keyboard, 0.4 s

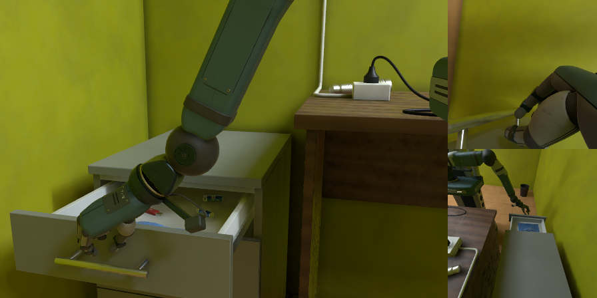R -195 303 617, -26 81 53, -90 -1 -43, 6, tips 15 32 124, 15 62 126, 6 43 74. Camera 361, 0 22 98, 100 0 0

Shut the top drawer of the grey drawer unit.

> d3 f1 w7 e1
